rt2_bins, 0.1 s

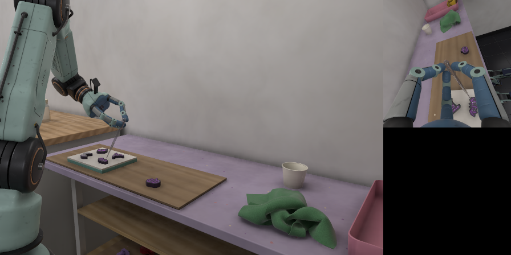R 319 105 166, 27 -84 -46, -67 18 -72, 11, tips 0 -13 146, 15 9 147, -9 4 146. Camera -215 -677 357, 72 65 -22, 67 -74 1

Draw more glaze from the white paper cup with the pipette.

0 128 128 128 128 128 128 241 128 128 128 128 128 128 128 128 128
